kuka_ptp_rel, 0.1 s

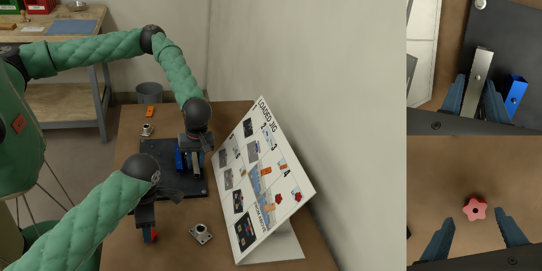R joints 116 84 -114 135 -87 89 -127, 517 -424 49, 0 0 -100, -5 -100 0, 60. L joints 97 10 -96 96 96 -85 -10, 697 -194 44, 0 0 -100, -100 9 0, 28. Torso joints 536. Camera 518 -959 764, 20 77 -61, 97 -22 4

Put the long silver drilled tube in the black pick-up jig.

L: PTP_REL {A1 0.09, A2 0.02, A3 0.08, A4 0.07, A5 0.09, A6 -0.09, A7 0.06}
L: GRIP(34.3)
